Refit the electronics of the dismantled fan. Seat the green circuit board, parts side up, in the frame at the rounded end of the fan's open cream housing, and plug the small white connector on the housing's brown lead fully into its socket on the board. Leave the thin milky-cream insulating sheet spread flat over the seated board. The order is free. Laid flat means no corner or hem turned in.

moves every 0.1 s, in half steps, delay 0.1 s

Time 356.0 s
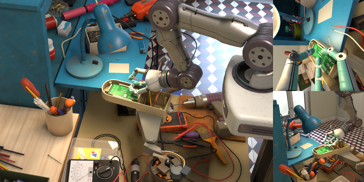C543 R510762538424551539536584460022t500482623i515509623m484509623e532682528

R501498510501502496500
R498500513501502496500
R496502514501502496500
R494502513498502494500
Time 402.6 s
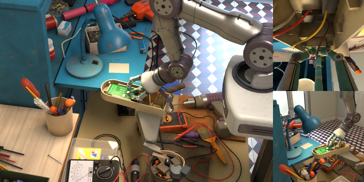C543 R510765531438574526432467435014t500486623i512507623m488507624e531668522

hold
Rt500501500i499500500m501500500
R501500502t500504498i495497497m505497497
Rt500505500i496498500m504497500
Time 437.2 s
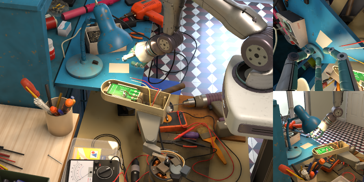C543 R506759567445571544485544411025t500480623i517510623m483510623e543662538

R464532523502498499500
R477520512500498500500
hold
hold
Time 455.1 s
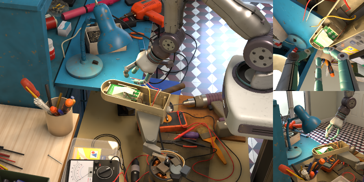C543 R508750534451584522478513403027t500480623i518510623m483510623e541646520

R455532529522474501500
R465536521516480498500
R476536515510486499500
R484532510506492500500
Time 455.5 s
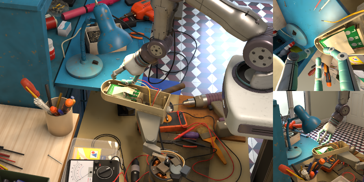C543 R498757540446580525496527404027t500480623i518510623m483510623e536655522

R491526505
R497520503
R501514502
R499506504498502501500
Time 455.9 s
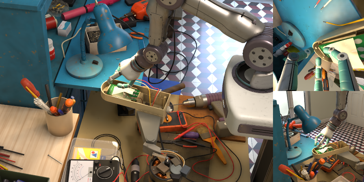C543 R495763541445580525500530405027t500480623i518510623m483510623e534661523

R494502506498504501500
R492500507496506501500
R494500508496506501500
R494498508496506501500
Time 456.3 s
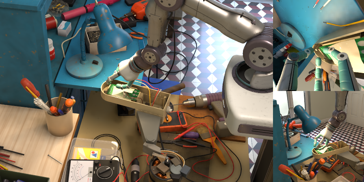C543 R494764542446580525498529404026t500480623i517510623m483510623e534663524

R494498508496506501500
hold
R499500503
hold
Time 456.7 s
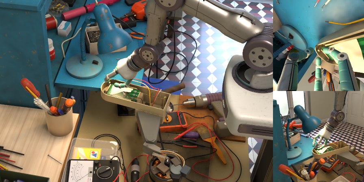C543 R492764543446580526494526404026t500480623i517510623m483510623e534663524

hold
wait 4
R502496499
R502488499
R502478499
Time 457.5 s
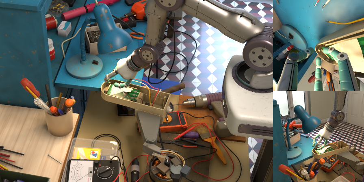C543 R492764543446580525494526404026t500480623i517510623m483510623e534663524

R509468497496504501500
R520460491492508503500
R530454483488514502500
R541454477485518501500
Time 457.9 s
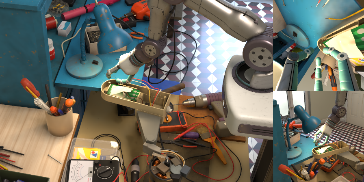C543 R495757542446580525489523403026t500480623i517510623m483510623e536657523

R553458471481522500500
R562464465478524497500
R565470462477526495500
R563474463479526495500
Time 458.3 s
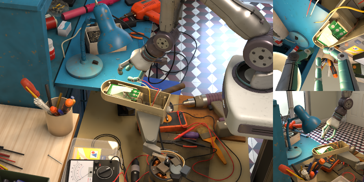C543 R506749535451584522474510404026t500480623i517510623m483510623e541646520

R543484477486516496500
hold
R502500499
hold
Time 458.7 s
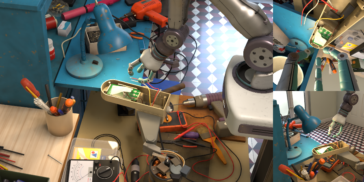C543 R513746531454587520465503406026t500480623i517510623m483510623e544640518

R494502502502496499500
R468512507516468498500
R438524511534440494500
R424530512542428492500
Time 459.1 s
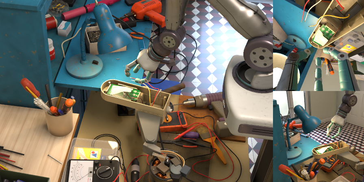C543 R509748532453586520479511403026t500480623i517510623m483510623e543641518

R426534511540432492500
R441538508532446495500
R455540505525460498500
R469540502516474498500
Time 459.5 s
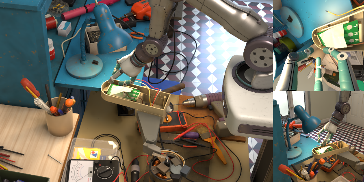C543 R495755533448583520522536409026t500480623i517510623m483510623e536651518

R477538502511482500500
R488528502506490500500
R496520501
R503516501
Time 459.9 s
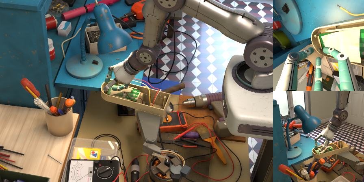C543 R490762534447582520533542415026t500480623i517510623m483510623e532660518

R504514501
R503508501
hold
hold
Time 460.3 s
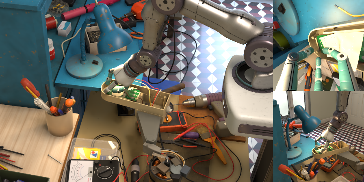C543 R490765534446582520533542415025t500480623i516509622m483510623e532662519

hold
R499500503498504501500
R496500506494508502500i502501501
R494500508494510502500
R497500510494510502500
R497500510495510504500
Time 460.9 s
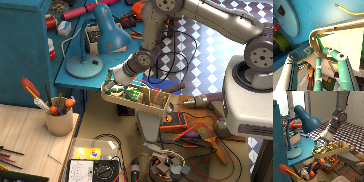C543 R489765535447582520529540413025t500480623i516509623m483510623e532662519

R496500508495510504500i502501502
R498500505i503502502
hold
R501500502
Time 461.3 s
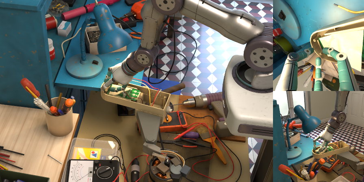C543 R489765536446582521522537410025t500480623i516509623m483510623e532663519

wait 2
Ri504502501
hold
R503494501
R503486501
R506472500498504501500
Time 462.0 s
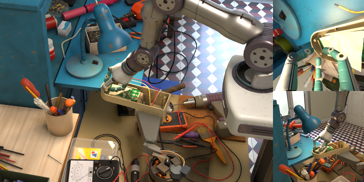C543 R489764536447582521522537410026t500480623i518510624m483510623e532662519

R515460499494508502500i499499499
R533452497488518502500i498499499
R549448495482528504500
R562452491476540504500
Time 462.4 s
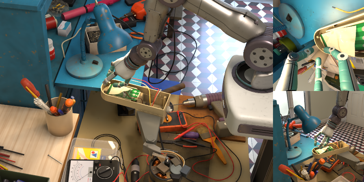C543 R492757536447582521516534407027t500480623i518511623m483510623e535655519

R571458486470548504500
R576464482466554506500
R572470483468552505500
R547484490480534503500
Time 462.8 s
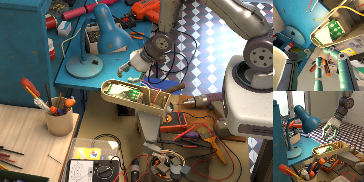C543 R506748533451585521484515402027t500480623i518510623m483510623e541643518

hold
R503500501
R500500500500500500500
hold
